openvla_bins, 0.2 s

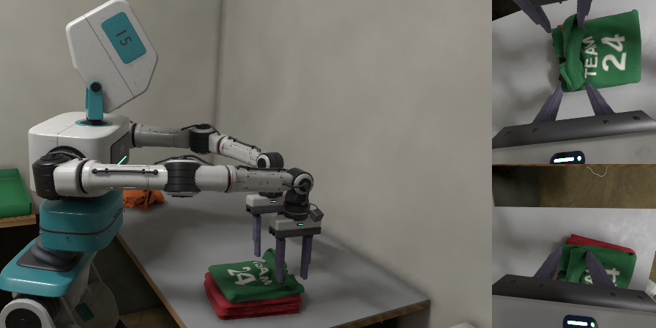R 122 296 1342, -4 97 22, -93 4 -37, 60. L 66 253 1478, -1 99 14, -93 4 -36, 60. Base. Camera 725, 8 -96 -27

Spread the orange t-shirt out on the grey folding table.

126 124 126 135 130 123 120 126 124 125 130 129 119 119 128 128 128
